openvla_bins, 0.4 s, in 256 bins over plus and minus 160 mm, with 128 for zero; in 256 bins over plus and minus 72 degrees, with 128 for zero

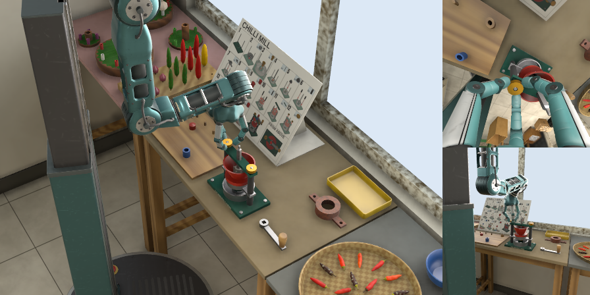R 20 -20 2114, 5 78 62, 51 51 -69, 27, tips 0 -22 153, 18 10 152, -21 12 152. Base. Camera 1590, 0 -73 -68

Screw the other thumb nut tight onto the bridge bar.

128 128 128 131 184 173 15 128 133 125 122 124 124 136 123 124 128 128 128
